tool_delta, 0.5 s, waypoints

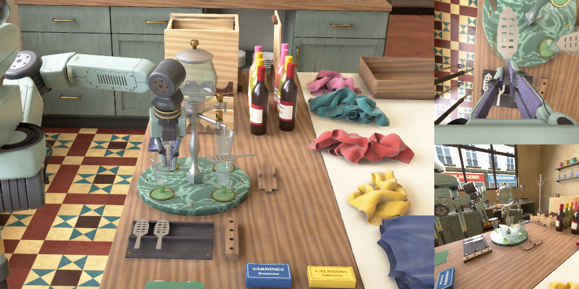R -111 691 1413, -2 96 27, 99 -1 12, 9. Base. Camera 858, 1 42 91, 100 -2 0

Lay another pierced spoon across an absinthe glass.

R517493520504501484491 B500500500
